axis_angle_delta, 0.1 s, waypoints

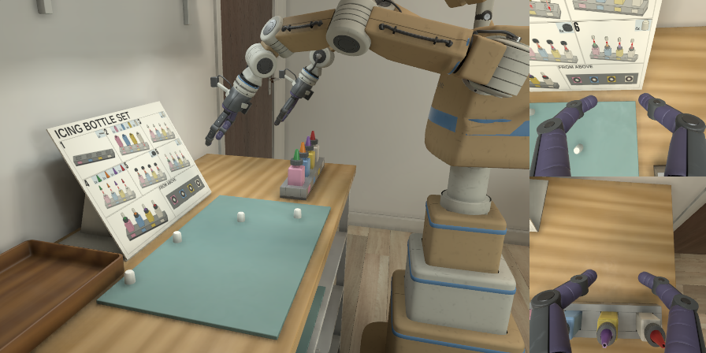R 561 -127 185, 54 0 -84, 0 -100 0, 51, tips 0 -34 146, 0 34 147. L 662 190 185, 55 0 -84, 0 -100 0, 51, tips 0 34 146, 0 -34 146. Base. Camera 241 1197 425, 26 -92 -30, -96 -27 0

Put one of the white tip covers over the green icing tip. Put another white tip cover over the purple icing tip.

right position: 0.0 0.1 0.0; gripper: 5.3; index: 0.0 0.1 0.0
left position: 0.0 0.1 0.0; rotation: -0.10 0.52 0.85 0.4; gripper: 5.2; thumb: 0.0 0.0 0.0; index: 0.0 -0.1 0.0
base: -0.2 8.4 -0.3
